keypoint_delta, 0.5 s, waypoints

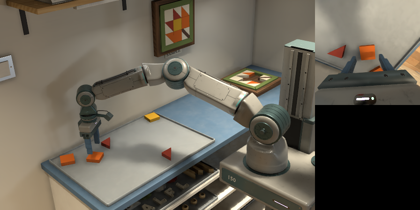R -298 850 1371, 1 100 0, -23 0 -97, 69. Base. Camera 918, -2 44 90, 100 5 0

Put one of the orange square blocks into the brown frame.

R501537499 B500500500
